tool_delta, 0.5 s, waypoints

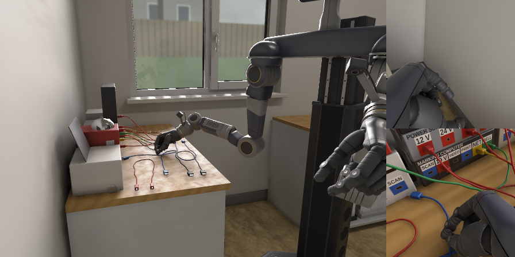R -168 398 1181, -40 68 -62, -84 0 54, 0, tips 10 47 122, 21 45 121, 7 44 68, -10 42 60, -21 40 55. L 215 180 387, -73 68 2, 4 1 100, 18, tips 15 -24 124, 15 -71 125, 6 -43 74, -10 -40 66, -21 -39 60. Base. Camera 1175, 0 23 97, 100 0 0

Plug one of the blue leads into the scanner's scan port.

R498500503500500500500t507521488i502480489m500500496r500501496l500501497 L500500501500500500501t500500500i500500500m500500500r500500499l500500500 B500500500
